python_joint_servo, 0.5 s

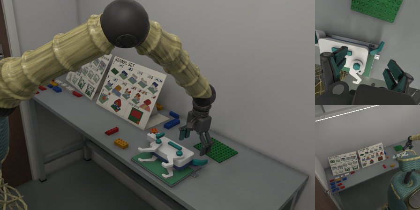R joints 158 54 -16 99 -47 -48 8, 597 -680 114, 3 9 -100, -27 -96 -10, 105. Torso joints 634. Base. Camera -350 -1141 781, 75 51 -43, 58 -82 3
arm.servo_j([2.752, 0.945, -0.287, 1.724, -0.816, -0.841, 0.143])
arm.gripper.move(0.105)
torso.move(0.634)
base.move(0.000, 0.000, 0.000)

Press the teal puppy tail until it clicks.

arm.servo_j([2.804, 1.042, -0.245, 1.782, -0.878, -0.948, -0.206])
arm.gripper.move(0.112)
